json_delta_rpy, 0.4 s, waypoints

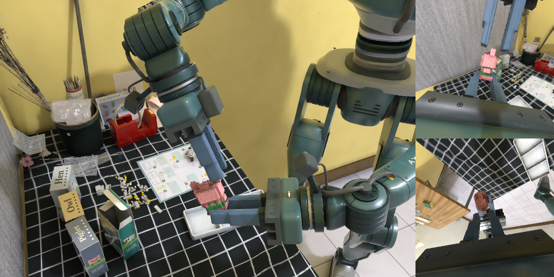R 577 -234 295, 17 51 -85, -94 -16 -29, 22. L 595 -218 223, 23 -95 -21, -95 -17 -28, 24. Camera 936 -106 665, -72 -28 -64, -37 93 0

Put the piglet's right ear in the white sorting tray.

{"right": {"position": {"x": 1.4, "y": 3.6, "z": -7.4}, "rotation": {"roll": -0.1, "pitch": 0.0, "yaw": -0.1}}, "left": {"position": {"x": -0.1, "y": 0.2, "z": 0.2}, "grip": 0.00}}
